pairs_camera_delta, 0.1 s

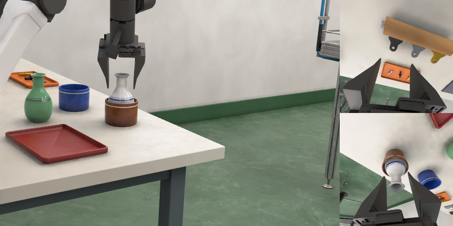R -113 -68 1309, -6 88 48, -100 -3 -7, 56. L -486 -189 1571, -5 97 23, -66 -20 72, 75. Camera 374, 5 -96 -26

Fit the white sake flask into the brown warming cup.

R: rotation rx=+0.1 ry=+0.0 rz=+0.0 grip=+15
